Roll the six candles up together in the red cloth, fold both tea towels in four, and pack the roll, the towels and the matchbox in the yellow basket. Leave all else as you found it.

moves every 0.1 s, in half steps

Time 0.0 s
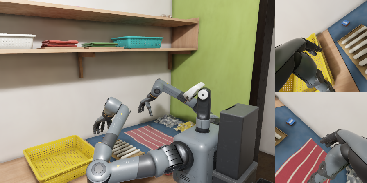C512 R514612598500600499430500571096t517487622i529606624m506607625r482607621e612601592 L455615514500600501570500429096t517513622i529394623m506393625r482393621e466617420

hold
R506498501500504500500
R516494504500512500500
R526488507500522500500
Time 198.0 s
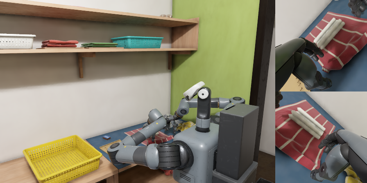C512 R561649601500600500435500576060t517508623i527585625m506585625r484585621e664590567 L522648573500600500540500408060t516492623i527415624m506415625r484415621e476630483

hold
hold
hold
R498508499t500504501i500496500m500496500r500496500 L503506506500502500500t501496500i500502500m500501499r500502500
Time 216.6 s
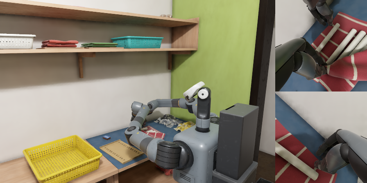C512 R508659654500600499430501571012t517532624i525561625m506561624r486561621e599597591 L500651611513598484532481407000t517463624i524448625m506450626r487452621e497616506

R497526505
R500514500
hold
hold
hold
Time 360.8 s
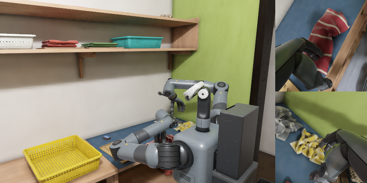C512 R573616615504600504574495567070t517504623i527590624m506590625r484590621e638565573 L541654558504597475516474405063t517493623i527414624m506413624r484413621e478627487

L507508483
L508506482
L508506482
L508506482
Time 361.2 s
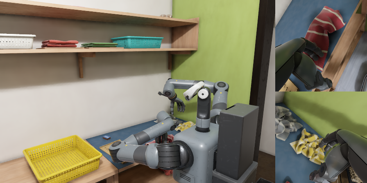C512 R573616615504600504574495567070t517504623i527590624m506590625r484590621e638565573 L542655555504597475516474405063t517493623i527414624m506413624r484413621e478629486

L507506483
L505504487
L503502490
L503502495
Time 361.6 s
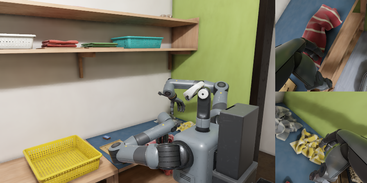C512 R573616615504600504574495567070t517504623i527590624m506590625r484590621e638565573 L544656551504597475516474405063t517493623i527414624m506413624r484413621e477630485

hold
hold
hold
L500490500t500505500i500495500m500495500r500495500
L500478500t500510500i501490500m500490500r499490500
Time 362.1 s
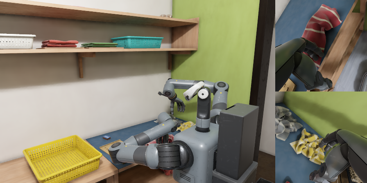C512 R573616615504600504574495567070t517504623i527590624m506590625r484590621e638565573 L544656551504597474516474405066t517494623i527412625m506412624r484412621e477629485

L499466502t500515500i501485500m500485500r499486500
L499460506i501491501r499489500e497464510
L498466520504496500500e496446511
L497474530508490502500i500499500
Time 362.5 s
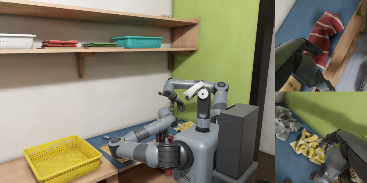C512 R573616615504600504574495567070t517504623i527590624m506590625r484590621e638565573 L544648554504597476517475405094t517509623i529399625m506398625r482398621e477622487

L495482538508486502500
L497486542508486502500
L497490542510486503500
L496490544510486503500
